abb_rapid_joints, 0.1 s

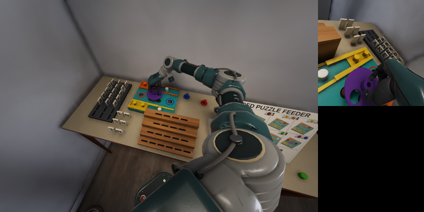R joints 56 58 -66 68 110 -60 -68, 577 -327 110, 1 0 -100, 46 89 0, 13, tips 15 28 124, 15 68 125, 6 45 63, -10 43 56, -22 41 51. Torso joints 760. Base. Head -34 54. Camera 114 -46 691, 48 -33 -82, -57 -82 0
MoveAbsJ [55.6,58.0,-65.5,67.9,110.1,-60.0,-68.3], vmax, fine, tool0;
g_MoveTo 13.3;
Set_thumb [15.0,28.0,124.4];
Set_index [15.3,67.6,125.3];
Set_middle [6.5,45.0,62.8];
Set_ring [-10.0,43.2,55.8];
Set_little [-21.7,41.4,51.2];
Set_torso [760.2];
Set_base [0.0,0.0,0.0];
Set_head [-34.5,54.5];

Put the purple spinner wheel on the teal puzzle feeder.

MoveAbsJ [55.4,57.9,-65.4,67.6,110.1,-59.7,-68.6], vmax, fine, tool0;
g_MoveTo 0.0;
Set_thumb [15.9,39.2,121.7];
Set_index [17.2,57.3,122.2];
Set_middle [6.5,45.0,62.7];
Set_ring [-10.1,43.5,55.5];
Set_little [-21.0,40.5,51.9];
Set_base [-0.2,-0.2,0.0];
Set_head [-34.4,54.5];
